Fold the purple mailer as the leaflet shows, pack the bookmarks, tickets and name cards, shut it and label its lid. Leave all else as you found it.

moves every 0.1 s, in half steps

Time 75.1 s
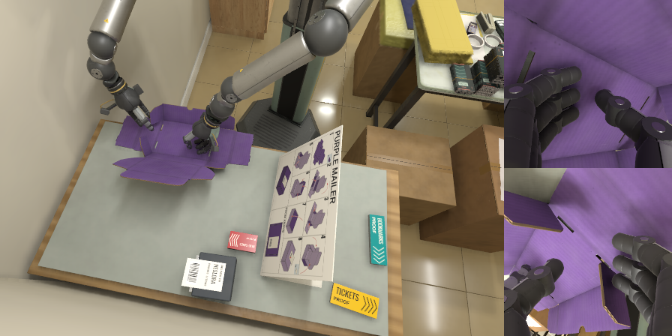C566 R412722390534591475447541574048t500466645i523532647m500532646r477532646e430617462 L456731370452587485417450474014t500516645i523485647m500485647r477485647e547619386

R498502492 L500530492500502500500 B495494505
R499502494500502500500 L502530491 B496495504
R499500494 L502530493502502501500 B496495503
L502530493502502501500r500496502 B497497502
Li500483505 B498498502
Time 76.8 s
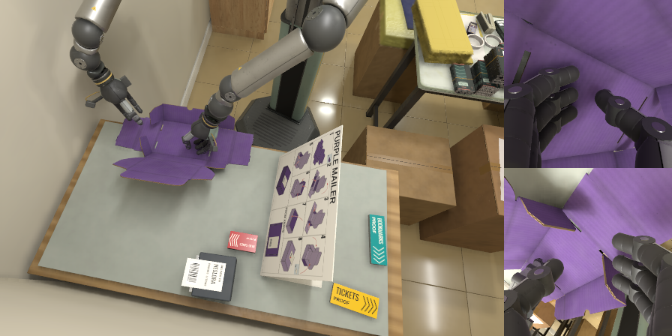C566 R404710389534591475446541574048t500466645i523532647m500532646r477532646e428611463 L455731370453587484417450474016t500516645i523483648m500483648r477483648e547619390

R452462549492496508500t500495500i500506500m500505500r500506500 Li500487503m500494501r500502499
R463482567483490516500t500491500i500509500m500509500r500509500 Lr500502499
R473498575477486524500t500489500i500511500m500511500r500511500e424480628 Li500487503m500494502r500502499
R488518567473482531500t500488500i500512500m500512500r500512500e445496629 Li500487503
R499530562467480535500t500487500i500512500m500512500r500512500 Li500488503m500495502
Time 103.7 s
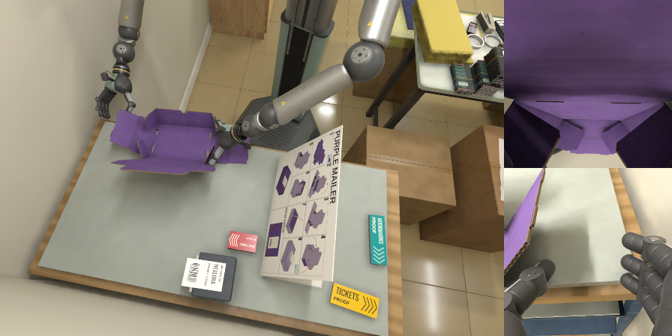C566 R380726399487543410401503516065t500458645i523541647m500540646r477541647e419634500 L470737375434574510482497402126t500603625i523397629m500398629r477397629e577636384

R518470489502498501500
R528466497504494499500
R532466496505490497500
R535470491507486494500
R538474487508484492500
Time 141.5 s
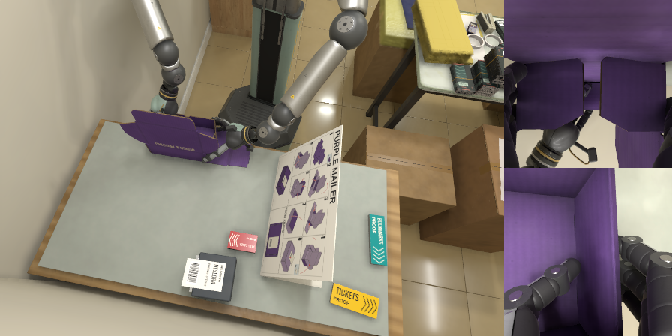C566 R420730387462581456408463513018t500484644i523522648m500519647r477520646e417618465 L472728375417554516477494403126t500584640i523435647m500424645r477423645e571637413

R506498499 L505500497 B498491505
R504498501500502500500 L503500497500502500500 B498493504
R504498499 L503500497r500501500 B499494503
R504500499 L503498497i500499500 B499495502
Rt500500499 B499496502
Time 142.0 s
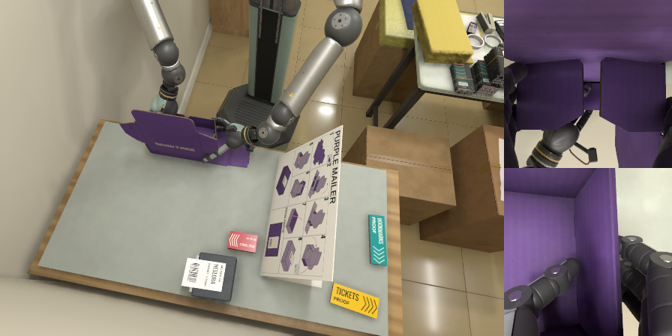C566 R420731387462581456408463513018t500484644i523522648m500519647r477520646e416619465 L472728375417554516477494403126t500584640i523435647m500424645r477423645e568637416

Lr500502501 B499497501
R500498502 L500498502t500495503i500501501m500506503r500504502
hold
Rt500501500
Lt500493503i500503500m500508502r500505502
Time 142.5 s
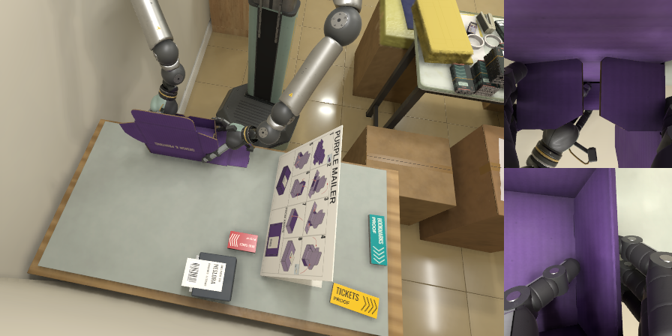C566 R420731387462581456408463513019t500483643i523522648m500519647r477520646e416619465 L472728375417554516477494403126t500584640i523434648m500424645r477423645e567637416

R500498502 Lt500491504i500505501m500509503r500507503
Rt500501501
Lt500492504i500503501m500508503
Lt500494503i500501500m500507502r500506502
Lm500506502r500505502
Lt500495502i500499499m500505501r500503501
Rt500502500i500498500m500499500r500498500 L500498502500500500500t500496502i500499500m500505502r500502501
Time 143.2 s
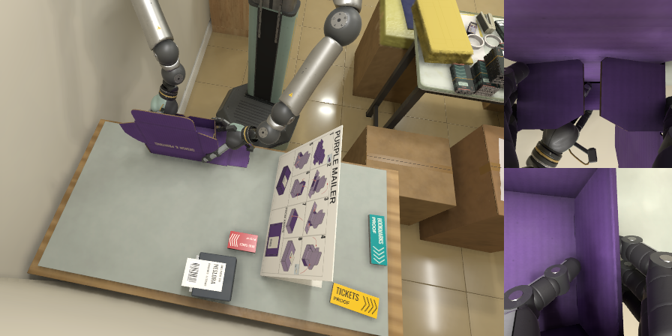C566 R420730387462581456408463512018t500484644i523522648m500519647r477520646e416619465 L472728375417554516477494403126t500584640i523436647m500424645r477424645e567637416

R499498502498502490500 Li500499500r500502501
R495498505496504476500t500502499r500499500 Li500498500r500501501
R493496506496504466500t500502499m500499500 Lt500497502
R491496506496502460500
R491496506496500458500 Lr500502500
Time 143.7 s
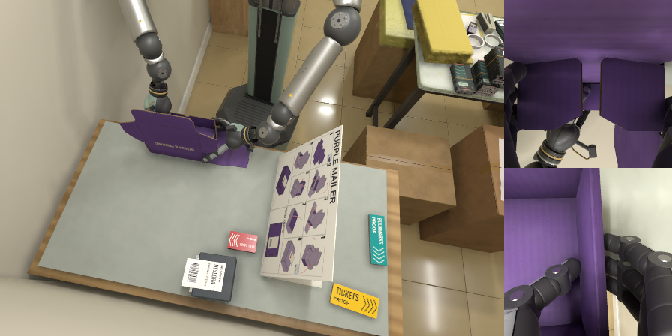C566 R419731387483587454402489516016t500484644i523520648m500518647r477518646e407617471 L472728375417554517477494403126t500584640i523434647m500424645r477423645e567637416

R493498506496500458500 Lm500505502
R493498506496500458500 Lr500501500
R493498506498498459500t500499501i500495499m500499500r500499500 Lr500501501
R495498503499498471500t500498501i500492499m500495500r500496501 Lt500495502i500501500m500506502r500503501
Ri500491499r500500501 Lt500495502r500502501
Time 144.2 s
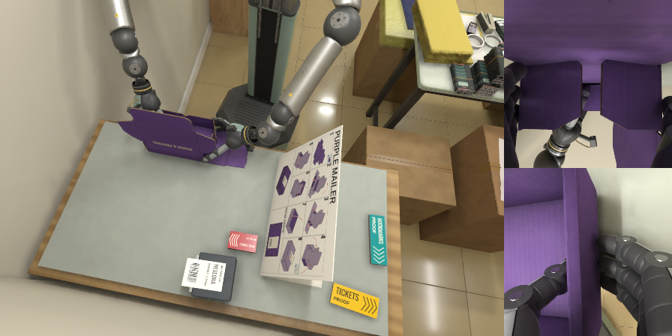C566 R418731388511587452403521516016t500482645i523515647m500516647r477517647e398619481 L472728375417554516477494403126t500583641i523434647m500427646r477424645e567637416

R503500503499500496500i500493499m500495500r500501500 Lt500494503i500503500m500506501r500504502
Ri500493500m500500499
Rt500509497i500495498m500495498r500495499 Lr500503501
Rt500519492i500491495m500490496r500490497 Lt500496502i500500499
Rt500527486i500486492m500485494r500485495 Lr500501501
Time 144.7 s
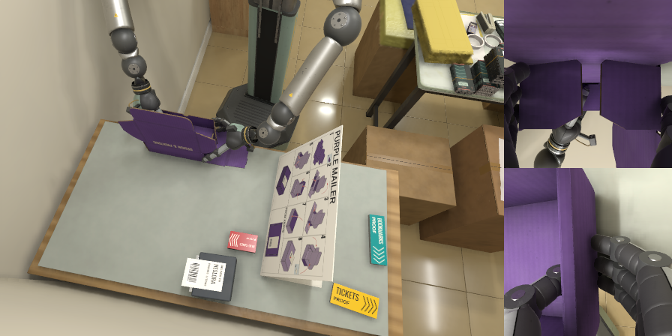C566 R418731389512587452404522516008t500487643i523511646m500512646r477514646e397619481 L472728375417554516477494403126t500582642i523437647m500427645r477424645e567637416

Ri500486493r500486495 Li500499500m500504502
Rt500520489i500486494m500487495r500487495 Lr500502501
Ri500487495 Lt500497501i500499500
R506494499498500500500r500487496
R508494498499500502500
R508496500499500504500 Lr500502501
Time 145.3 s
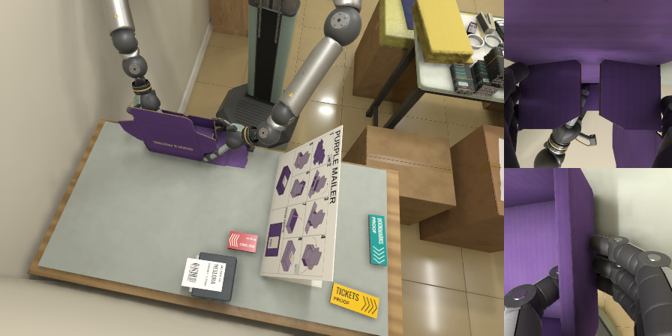C566 R418731388510587452403520516005t500489643i523509646m500511645r477513645e398619481 L472728375417554517477494403126t500582641i523436647m500427645r477423645e567637416

hold
R506496501500498502500
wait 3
Lt500498501m500503501r500501500
Lt500499500m500501500r500501500
Lt500501500m500499500r500499500
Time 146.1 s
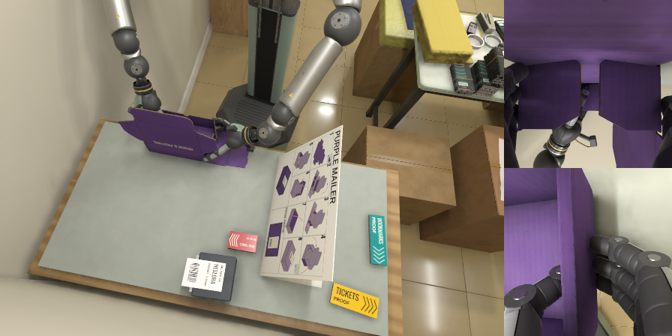C566 R418731388508588453403518516005t500489643i523509646m500511645r477512646e398619480 L472728375417554517477494403126t500582641i523436647m500426645r477423645e567637416

Li500499500r500499500
Lt500501500i500498500m500499501r500499500
Lt500501499i500497500m500500501r500500499
Lt500504497i500495500m500497499r500497497
Li500490499m500494497r500493495
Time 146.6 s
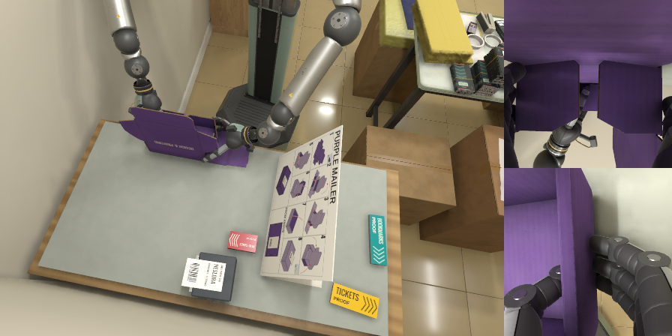C566 R418731388508588453403518516004t500489643i523509646m500511645r477512646e398619480 L472728375417554517477494403126t500584640i523433647m500422645r477420644e567637416

Lt500505496i500484494m500491494r500490493
Lt500506495i500483492m500489492r500490493
Lt500507495i500485491r500491494
Lt500505497m500495496r500496497
Lr500499499
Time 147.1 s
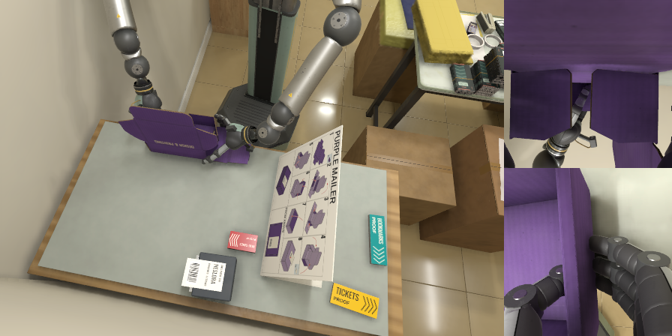C566 R418731388509588453403518515004t500489643i523509646m500511645r477512646e398619480 L472728375417554516477494403126t500591635i523412638m500410636r477408635e567637416

Lr500502501
Lt500499500
hold
L509496502
L526494498
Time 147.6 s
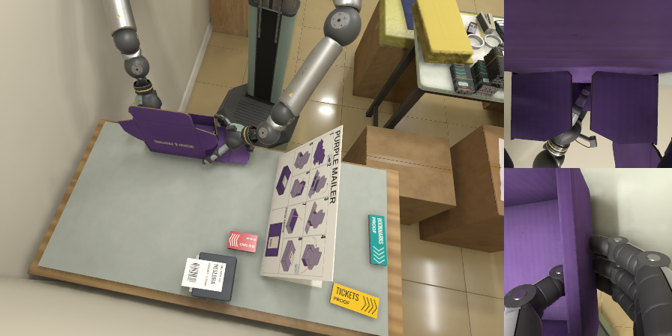C566 R418731388509588453403518516004t500489643i523509646m500511645r477512646e398619480 L472728375417554516477494403126t500591634i523410636m500410636r477409636e568637416

L547492497
L563488505
Rt500519490r500487494 L564484517498500500500t500500501i500504503m500503502r500503502
L551478522491502498500t500496504i500508506m500506505r500507505
L527470524479506497500t500493506i500511507m500509507r500510507
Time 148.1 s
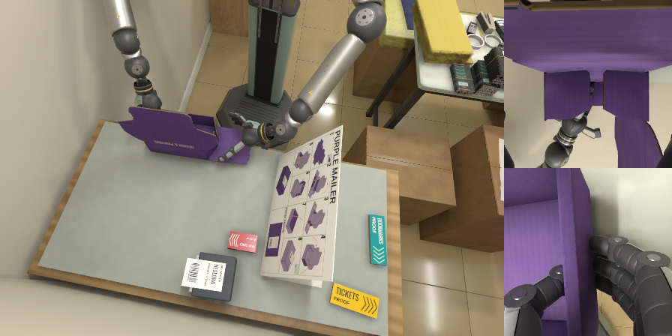C566 R418731388508588453403518516004t500489643i523509646m500511645r477512645e398619480 L486725377418555515477491403126t500591635i523413639m500412638r477412638e583632415

L498456527461510493500t500489507i500512507m500511507r500511507
L475442531451512492500t500488508i500512506m500512507r500512507
L459430535446512491500t500487506i500512504m500512505r500512505
L451424537444512489500t500487504i500512502m500512503r500511503
L447422536444512489500t500487502i500511500m500511501r500510501
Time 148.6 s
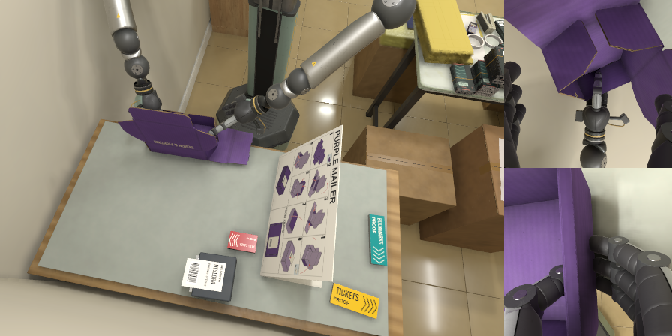C566 R418731388509588453403518516004t500489643i523509646m500511645r477512645e398619480 L480710384423563497465453419126t500575645i523431647m500429647r477429647e592617411

L440424533444512489500t500494501i500510500m500510500r500510500e473450482
L436434526444512491500t500498500i500510500m500510500r500510500e456460482
L436448518446512491500t500498500i500510500m500510500r500511500
L439468511449512486500t500494500i500511500m500511500r500511500
L438488501452514481500t500491500i500511500m500511500r500511500
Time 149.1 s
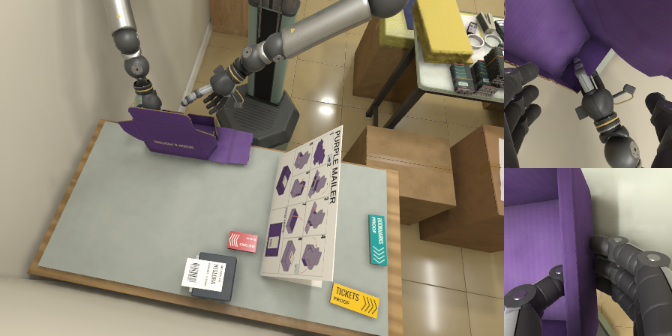C566 R418731388509588453403518516004t500489643i523509646m500511645r477512645e398619480 L464695389427563475452425454108t500568646i523445647m500443647r477443647e581607407

L432510484461516475500t500489500i500510500m500511500r500511500
L429532470469518466500t500489499i500504500m500504500r500504500
L424548461472518462500t500489499i500504500m500504500r500504500
L426556459472516462500t500490499m500504500r500504500
L431558463470516462500t500489500
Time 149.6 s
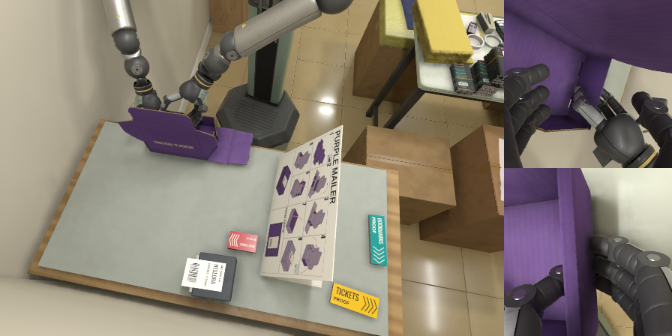C566 R418731388509588453403518516004t500489643i523509646m500511645r477512645e398619480 L443704381442572462424436492080t500553645i523456647m500455647r477455647e548607409

L442554475473516467500t500495501i500504500m500503500r500503500
L458544488482510478500t500501500i500501500m500500499r500500499
L468538497491504488500t500499500m500501500r500500499
L477534506m500501500r500501500e465548533
L485528508t500488499i500505499m500506500r500506500
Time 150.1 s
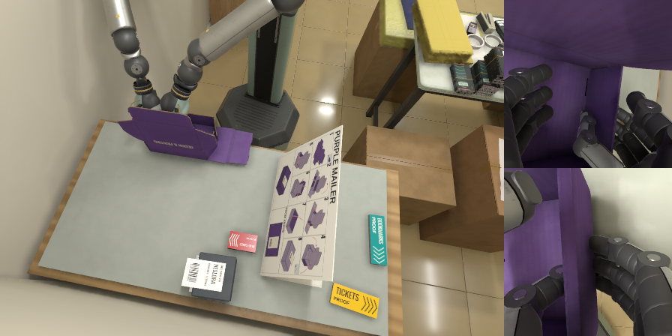C566 R418731388509588453403518516004t500489643i523509646m500511645r477512645e398618480 L431715377452576456413451508074t500548645i523458647m500457647r477457646e527616420

L495514505t500498500i500499500m500499500r500500501
Lt500499500m500499500r500499500
Lt500502500r500497500
hold
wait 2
Rt500518491i500487494m500488495 L506498501
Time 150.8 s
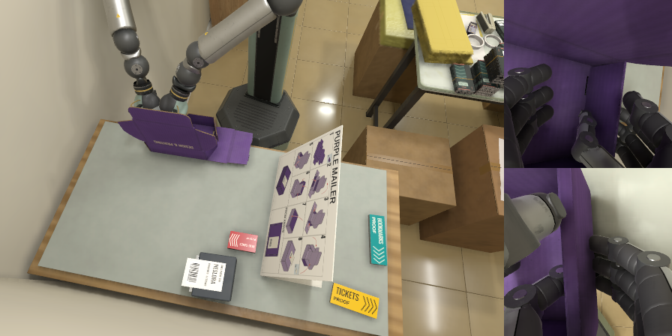C566 R418731388509588453403518516004t500489643i523509646m500511645r477512645e398618480 L429718378452576456414450508069t500545645i523457647m500458647r477457647e525618422

hold
L504496501
L502496501
hold
hold
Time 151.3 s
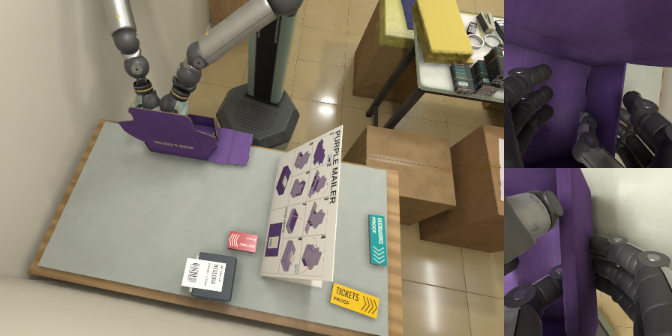C566 R418731388509588453403518516004t500488643i523509646m500510645r477512645e398618480 L430718377452576456414450508069t500545645i523457647m500458647r477457647e526618421

L500508502499500496500
L496518499501498494500
L496522499501496496500e480536528
L500520502500498498500e492536518
L511520501
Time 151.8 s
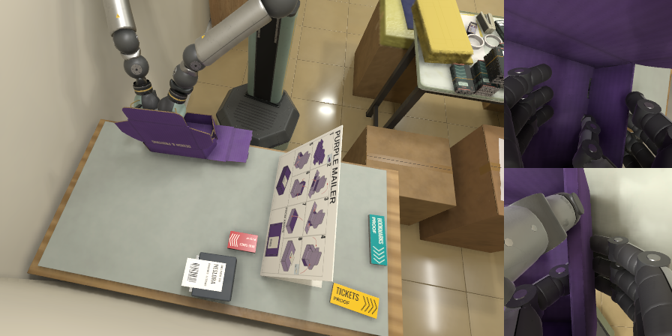C566 R418731388509588453403518516004t500489643i523510646m500511646r477511645e398619480 L428722377455577455412452506072t500547645i523457647m500458647r477457647e523623425

L515522501t500497500
Ri500485493
Lt500492501
Lt500495501i500501500m500501500r500501500
L505512503t500492501i500503500m500503500r500503500
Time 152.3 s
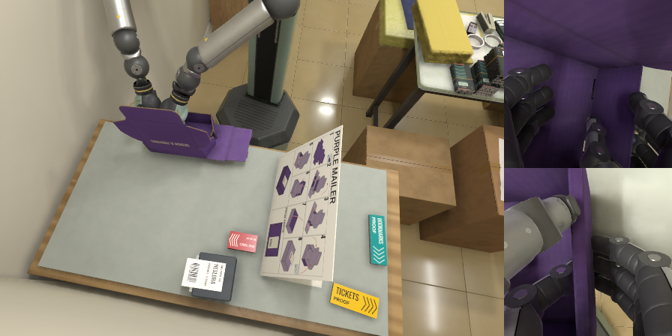C566 R418732388508588453403518516004t500489643i523510646m500511646r477511645e399619480 L429723377454577455413451507074t500550644i523457647m500458647r477459646e524624425

Lt500489500i500504500m500505500r500505500
Lm500504500r500503500
Rt500516492r500490495 Lt500492501i500501500m500501500r500501500
Rt500512495i500486494m500490496r500492497 L507504502499500496500t500495501i500497500m500496500r500495500
Rt500510496i500488494m500491496r500493497 L507496504500500498500t500494501
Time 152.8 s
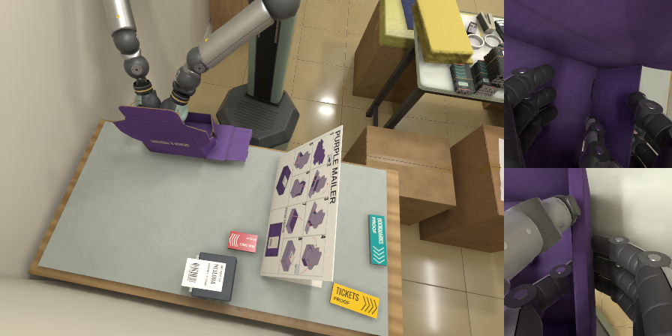C566 R418732388509588453403518516004t500489643i523510646m500511646r477511645e398619480 L429723377453576455413451507071t500549645i523459647m500460647r477460646e524624424

Rt500508497i500489495m500492497r500494498 L505494505500500498500t500493501
Rt500508497m500493497r500495498 Lt500494500m500498500
Rt500507497i500490496 Lt500495500
Ri500491496m500494497
R502498501t500507497r500496498 L502498501500500500500t500496500
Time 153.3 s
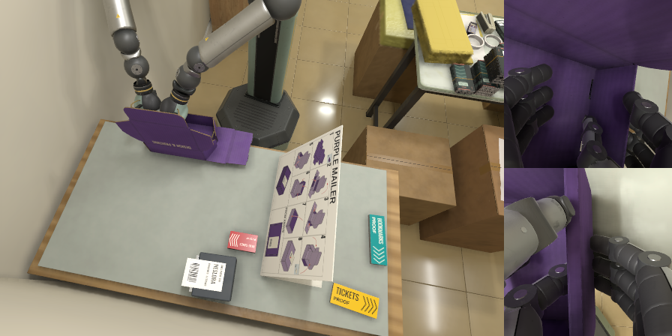C566 R418731388509588453403518516005t500488644i523510646m500511646r477511645e398619480 L429722377453576454413451506069t500544645i523458647m500457647r477458646e525623424

hold
Rt500508497i500490496m500493498r500495498 L505498503
Lt500498500
Lt500499500
L503502503t500498500i500501500m500501500r500501500
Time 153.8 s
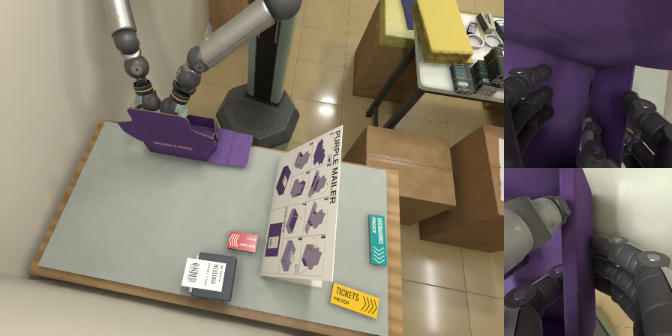C566 R418731388509588453403518516005t500487644i523509646m500510646r477511645e398619480 L429722377453576454414450506067t500542645i523458647m500457647r477458646e525623423

L507506502
L513514501
L516518500t500498500
Rt500508497i500492496m500494497r500496499 L516522500
R502496501i500492497 L513520501
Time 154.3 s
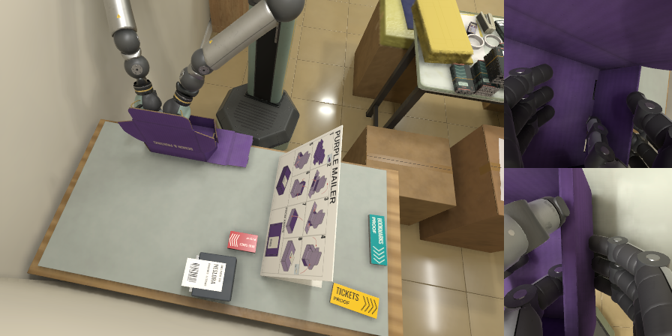C566 R418732388509588453403518516006t500487644i523509646m500510646r477511645e399619480 L431723377451575454415448507073t500549644i523458647m500458647r477458646e527624423

Lt500492501
Lt500489501
Lt500487501
Lt500486500
Lt500484500
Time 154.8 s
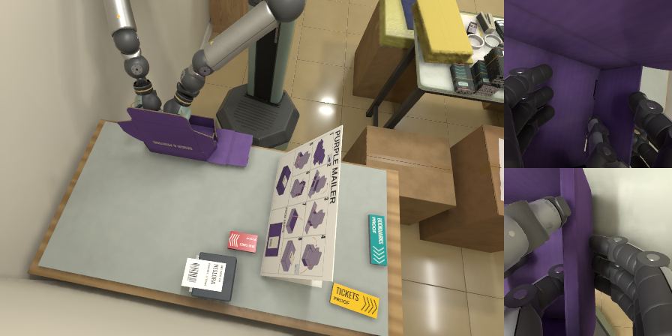C566 R418731388509588453403518516006t500487644i523509646m500510646r477511645e399619480 L431723377451574454415448507074t500549645i523458647m500458647r477458646e527625423

L508514500t500484500
L512518499500500490500t500483500
L516522500499500486500t500482500
L518528500500500484500t500481500
L518532500500500482500t500480499
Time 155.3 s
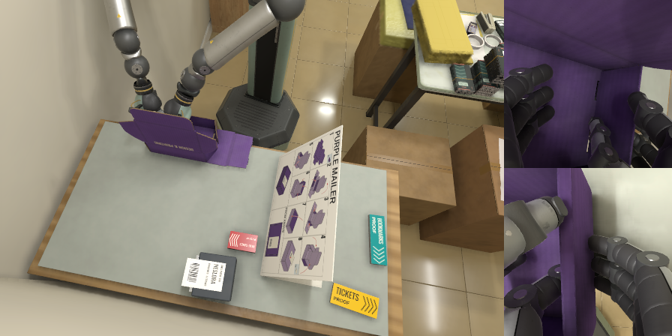C566 R418731388509588453403518516006t500487645i523509646m500510646r477511646e399619480 L431723376452575454414450508075t500550645i523458647m500458647r477458646e527624423

L522536499499498480500t500478499
L522540499499498480500t500475499
Lt500472499
L518538500502500481500t500470499
Lt500467498
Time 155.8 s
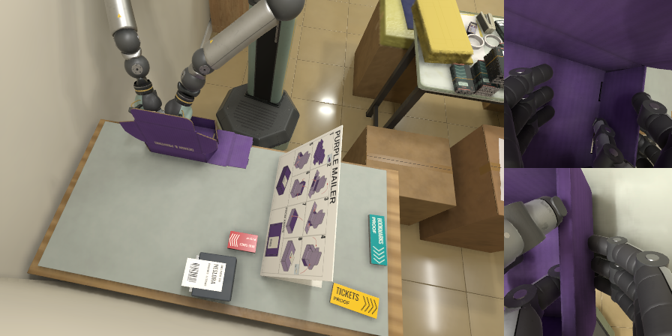C566 R418731388509588452403518516006t500487645i523509646m500510646r477512646e399619480 L432724376453575453413451508078t500554644i523458647m500458647r477458646e527624423

Lt500465497
Lt500464497
Rt500510496m500495498 Lt500462496
Rt500508497i500494497m500496499r500496499 Lt500461496
Rt500503499i500498499m500499499r500499499 Lt500461495
Rt500499500i500501500m500501500r500501500
hold
Rt500499500i500501500m500501500r500501500 Lt500461494
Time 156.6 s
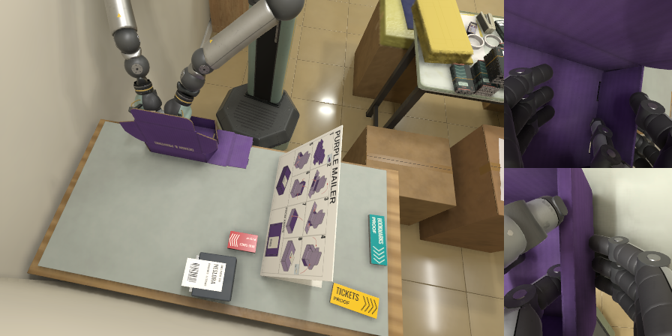C566 R418731389509588452403518516009t500485645i523510647m500512646r477513646e399619480 L432723376453575453413451508075t500551644i523458647m500458647r477458646e526624423

Rt500499500r500501500
Ri500501500m500501500r500501500
Rt500499499
Rt500500499 Lt500461494
Rr500499500
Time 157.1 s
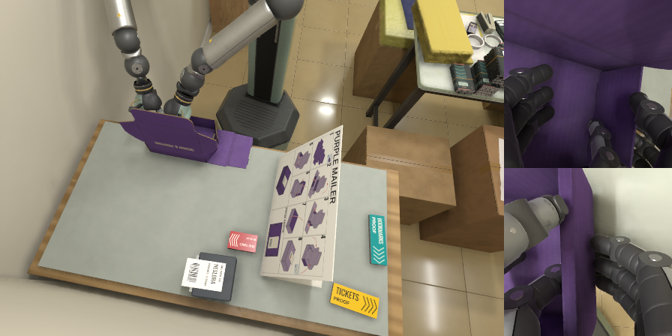C566 R418731389509588452403518515012t500482645i523511647m500513646r477514646e399619480 L432723376453575453413451508075t500550644i523458647m500458647r477458646e526624423

Lt500461493
Rt500502499
hold
hold
Rt500502499
Rt500503499
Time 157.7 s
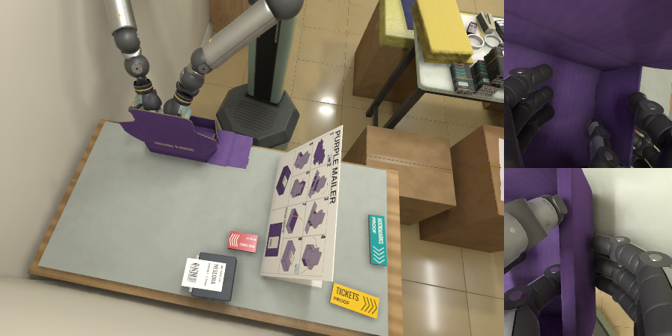C566 R418731389509588453403518516012t500483645i523511647m500513646r477513646e399619480 L431723376453575453413451508074t500549644i523458647m500458647r477458646e526624423

hold
R501500498
R503502495
hold
hold
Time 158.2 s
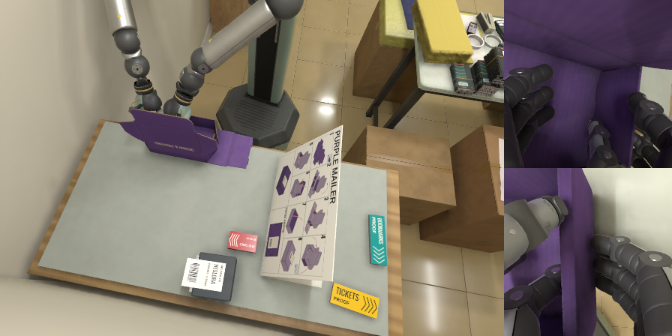C566 R418731388509588453403518516011t500484644i523511647m500513646r477513646e399619479 L431723376453575453413451508073t500549644i523458647m500458647r477458646e526624423

R501500498
hold
hold
hold
Rt500501500
Lt500464494
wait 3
Lt500464495
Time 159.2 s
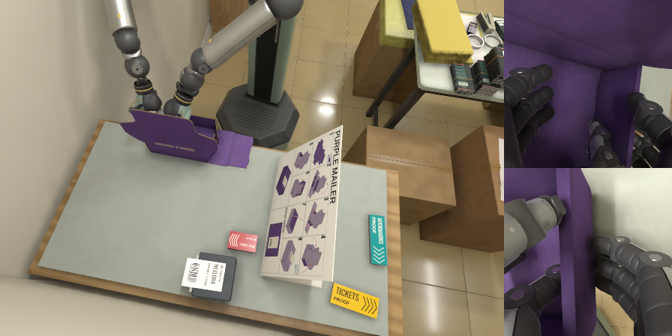C566 R418731388509588453403518515011t500484644i523511647m500513646r477513646e399619479 L432723376453575453413451508073t500548644i523458647m500458647r477458646e526624423

L521536501
L513522503
L507510504t500465495
Rt500500501 L503500505
L505494505
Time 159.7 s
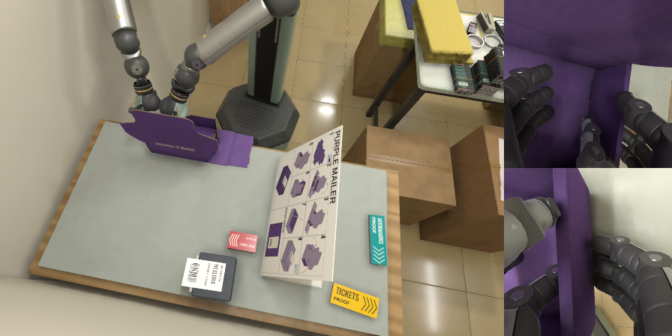C566 R418731388509588453403518515012t500483645i523511647m500513646r477512645e399619480 L430720376457577453411454507059t500534644i523458647m500458647r477458646e524622424

Rt500501500 L509494504t500477495
L511496503t500491499
L502488501t500517504
Rt500501499 Lt500524505
Lt500522503
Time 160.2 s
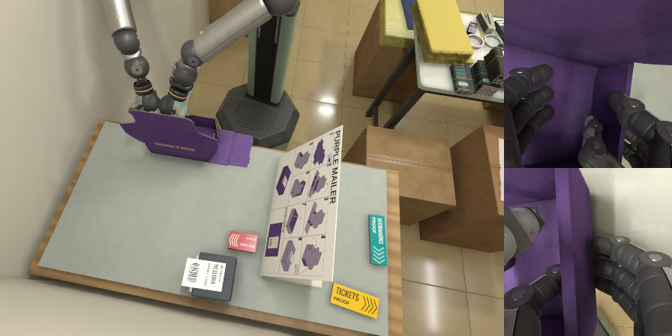C566 R418731388509588453403518515011t500484645i523511647m500513646r477512645e399619480 L431720377460579453409458507058t500533645i523458647m500458647r477458646e523621424

hold
hold
Ri500499500m500500501r500503502 L530472505498500500500t500503500i500501500m500501500r500501500
Rt500500501i500495500m500496500r500503501 L556446511494500499500t500503500i500499500m500499500r500499500
L579432520484498500500t500505500i500496500m500496500r500496500
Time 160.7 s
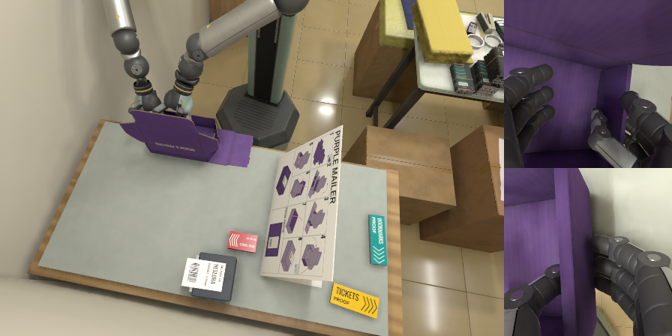C566 R418731388509588453403518516010t500483645i523509647m500511646r477512645e399619480 L438712378460577450409459509067t500543645i523458647m500458647r477458646e529615418

Rt500501500i500504500m500503500 L589432534475498500500t500508500i500492500m500493500r500492500
Rt500497499i500511499m500508500r500507501 L601450541474498496500t500511500i500490500m500490500r500490500
Rt500493499i500515499m500511500r500511502 L608476547477498491500t500511500i500490500m500490500r500490500
Rt500494500i500510500m500508500r500512502 L615502548483498490500
Rt500496500i500504500r500512502 L621516547489498488500
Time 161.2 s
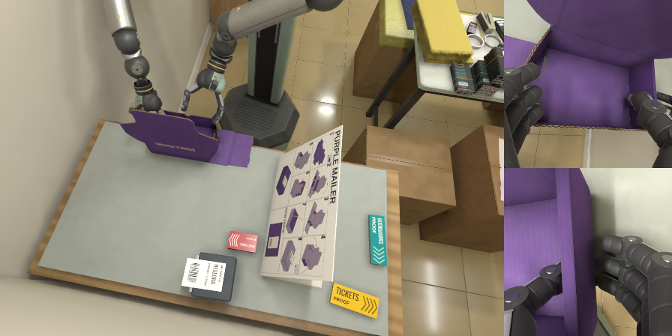C566 R419731388509588453403518515024t500478645i523521646m500520646r477516645e399619480 L467704389465567435407466515091t500555645i523446647m500446647r477446647e547605409

R502496501499502504500r500512502 L623530546492498485500
R503490503496502509500r500512502 L616536546494496485500
R505482503495500512500r500510502 L612550545492496485500
R505472503495500512500r500502501 L608564544490496486500
R505462503497500513500r500495500 L593582541490496486500
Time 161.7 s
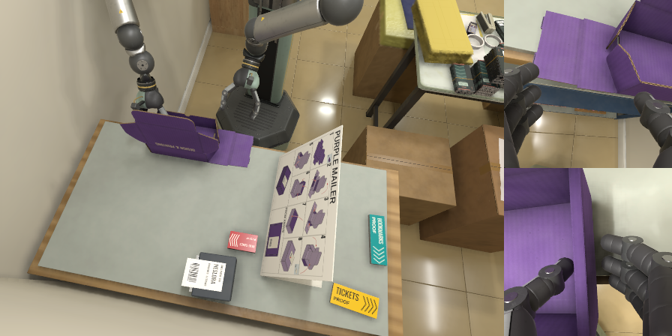C566 R419726388501586450402510516026t500477645i523521646m500521646r477528648e397616480 L498718400475566429403480515093t500556645i523446647m500445647r477446646e558614408

R505454503499500515500r500493499 L578596532488496484500
R504442501501500514500 L550598510470492489500
R504432501503502514500t500501500m500499500r500498499 L522592490451486494500
R512438497506522499500t500505500i500496500m500496500r500496500 L506576476453486495500
R519456495509548477500m500495500r500495500 L500554465468490497500
